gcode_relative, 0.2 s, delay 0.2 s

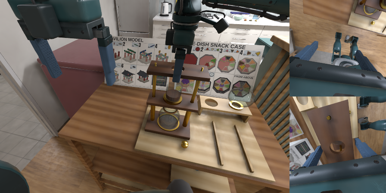R 498 5 294, 0 0 -100, -100 0 0, 96. L 298 189 365, 0 0 -100, 1 -100 0, 110. Base. Camera 112 20 493, 75 18 -64, 23 -97 0

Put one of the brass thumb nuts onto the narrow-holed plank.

T1 G91 G1 X-3.3 Y-21.6 Z17.9 A0.0 B0.0 C0.0 S83.8
T2 G91 G1 X32.3 Y-6.0 Z-18.6 A-1.8 B-0.3 C10.5 S96.7
